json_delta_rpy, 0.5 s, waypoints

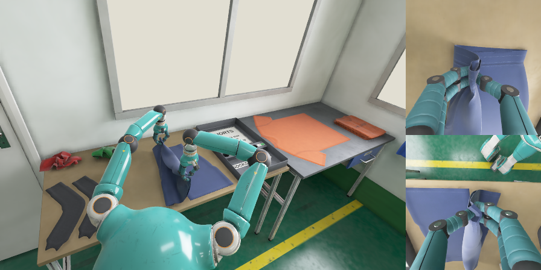R 397 -23 973, -1 0 -100, -69 72 1, 0, tips 0 -5 142, 12 8 145, -12 7 145. L 723 233 901, 9 0 -100, 64 -76 5, 2, tips 0 7 143, 12 -11 145, -12 -12 145. Base. Camera -348 -180 1727, 83 12 -55, 19 -98 8

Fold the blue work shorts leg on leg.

{"right": {"position": {"x": 0.4, "y": 0.8, "z": -0.2}, "rotation": {"roll": -0.4, "pitch": 0.1, "yaw": 0.0}, "thumb": {"thumb_x": 0.0, "thumb_y": 15.1, "thumb_z": -8.5}, "index": {"index_x": 0.0, "index_y": -14.6, "index_z": -6.5}, "middle": {"middle_x": 0.0, "middle_y": -14.0, "middle_z": -7.0}}, "left": {"position": {"x": -0.4, "y": 0.4, "z": 0.2}, "rotation": {"roll": 0.0, "pitch": 0.3, "yaw": -0.4}, "grip": 0.00, "thumb": {"thumb_x": 0.0, "thumb_y": -16.1, "thumb_z": -8.5}, "index": {"index_x": 0.0, "index_y": 15.5, "index_z": -7.0}, "middle": {"middle_x": 0.0, "middle_y": 15.3, "middle_z": -7.0}}, "base": {"forward": 42.5, "left": -73.1, "turn_left": 3.4}}
